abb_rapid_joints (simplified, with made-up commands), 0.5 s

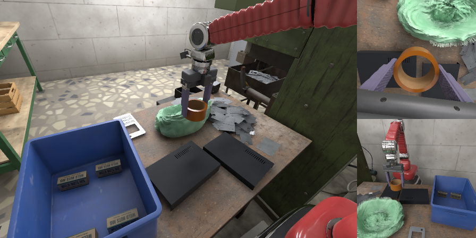R joints 75 28 84 0 68 11, 178 -587 214, -1 1 -100, -100 -8 1, 93. Camera 540 -135 593, -43 -67 -60, -87 49 7
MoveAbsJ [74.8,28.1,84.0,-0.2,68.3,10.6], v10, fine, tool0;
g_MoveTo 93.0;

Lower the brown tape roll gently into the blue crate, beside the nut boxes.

MoveAbsJ [63.9,29.5,75.5,0.2,75.4,21.4], v300, fine, tool0;
g_MoveTo 83.3;
